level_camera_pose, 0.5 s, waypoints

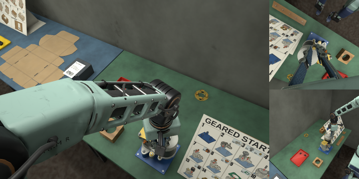R 23 645 251, -1 100 -1, -99 -1 -17, 16. Base. Camera 1719, -8 79 61, 100 10 0
R506661313499600499401499483016 B500500500

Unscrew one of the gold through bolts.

R506661313499600499400499499006
